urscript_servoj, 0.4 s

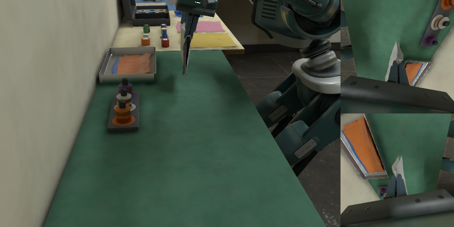R joints 89 38 -68 124 -89 97 -7, 379 -88 185, 20 17 -97, -98 -1 -20, 2. L joints 116 46 -97 125 -78 77 -12, 383 114 187, 20 -17 -96, 98 1 20, 2. Torso joints 268. Base. Camera 478 1161 449, -3 -89 -45, -100 4 -1
servoj([1.5601, 0.6658, -1.1856, 2.1569, -1.5521, 1.7012, -0.1161]) # right
rq_move(251) # right
servoj([2.0259, 0.8030, -1.6942, 2.1744, -1.3573, 1.3522, -0.2137]) # left
rq_move(251) # left
set_torso([0.268])
set_base([0.000, 0.000, 0.0000])

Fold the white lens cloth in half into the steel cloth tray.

servoj([1.5531, 0.7209, -1.1727, 2.1329, -1.5605, 1.6986, -0.2002]) # right
rq_move(255) # right
servoj([2.0165, 0.7291, -1.6900, 2.1165, -1.3852, 1.3398, -0.1966]) # left
rq_move(254) # left
